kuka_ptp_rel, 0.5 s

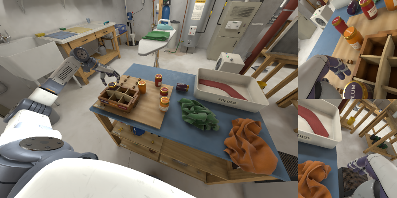R joints 100 83 -79 126 -112 92 -113, 459 -396 243, 0 0 -100, 88 -48 0, 96, tips 15 -12 123, 21 106 124, 4 106 125, -13 107 122, -28 104 102. L joints 31 66 -12 87 91 -81 -40, 531 455 126, 1 0 -100, -72 70 -1, 64, tips 15 -7 124, 24 -86 125, 6 -86 126, -10 -40 65, -22 -39 58. Torso joints 632. Camera 124 29 543, 63 24 -74, 36 -93 0

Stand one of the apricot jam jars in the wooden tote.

R: PTP_REL {A1 0.06, A2 0.01, A3 0.04, A4 0.10, A5 0.03, A6 0.10, A7 0.06}
L: PTP_REL {A1 13.85, A2 -10.08, A3 -8.72, A4 1.71, A5 -9.08, A6 -3.81, A7 10.91}
L: GRIP(64.1)
